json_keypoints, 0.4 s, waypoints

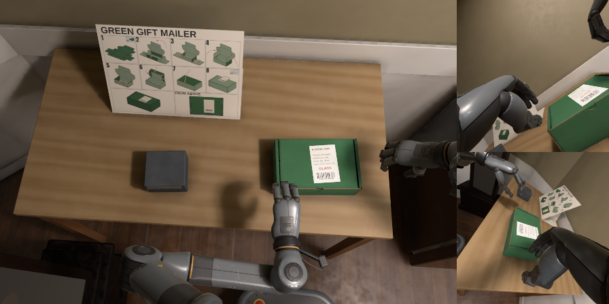R 527 -177 168, -1 0 -100, 31 95 0, 41, tips 17 18 123, 26 76 124, 6 76 124, -15 76 121. L 429 108 150, 70 9 -71, -71 -10 -70, 23, tips 16 -27 124, 25 -67 125, 6 -67 124, -14 -67 121. Base. Camera 145 216 1213, 34 5 -94, 12 -99 -2
{"right": {"points": [528.0, -177.5, 287.8, 517.1, -206.4, 167.9, 536.1, -148.0, 167.8], "thumb": [16.6, 17.9, 123.5], "index": [26.2, 75.6, 124.4], "middle": [5.6, 76.0, 124.4], "ring": [-15.2, 76.2, 120.8]}, "left": {"points": [345.4, 97.7, 235.5, 413.7, 106.2, 134.8, 444.4, 110.4, 165.3], "thumb": [16.4, -26.9, 123.6], "index": [25.3, -66.5, 124.5], "middle": [5.6, -67.2, 124.3], "ring": [-14.4, -66.9, 121.2]}, "base": [0.0, 0.0, 0.000]}

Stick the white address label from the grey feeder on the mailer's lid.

{"done": true}
